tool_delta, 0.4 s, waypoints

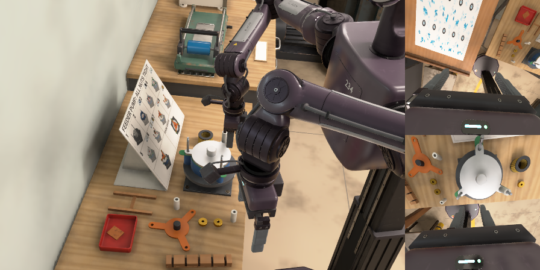R 129 1026 1145, 0 100 0, 12 0 99, 36. L 117 704 560, 0 100 0, -14 0 99, 110. Base. Camera 1245, 2 66 75, 100 -4 0

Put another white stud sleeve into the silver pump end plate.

R470379561500500500500 L500499500 B500500500
